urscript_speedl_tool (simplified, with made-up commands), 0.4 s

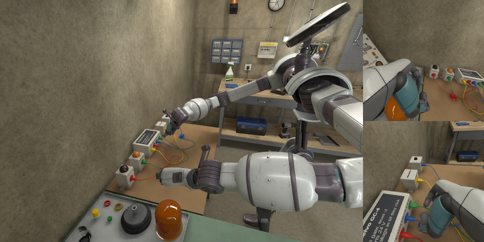R -116 716 1068, -56 82 -8, 34 32 88, 8, tips 24 38 132, 26 78 135, 8 55 92. L -39 573 550, -5 76 64, 100 0 8, 12, tips 24 -36 133, 26 -81 136, 9 -55 93. Base. Camera 803, 0 49 87, 100 1 0

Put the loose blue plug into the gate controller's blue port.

right: speedl(in_tool([0.020, 0.065, 0.083, 0.02, 0.04, 0.02]), a=5)
right: rq_move(237)
right: set_thumb([0.001, 0.004, 0.000])
right: set_index([0.001, 0.002, -0.001])
right: set_middle([0.000, 0.000, 0.000])
left: speedl(in_tool([0.000, 0.000, 0.000, 0.00, 0.00, 0.00]), a=5)
left: rq_move(230)
left: set_thumb([0.000, 0.000, 0.000])
left: set_index([0.000, 0.000, 0.000])
left: set_middle([0.000, 0.000, 0.000])
set_base([0.000, 0.000, 0.000])
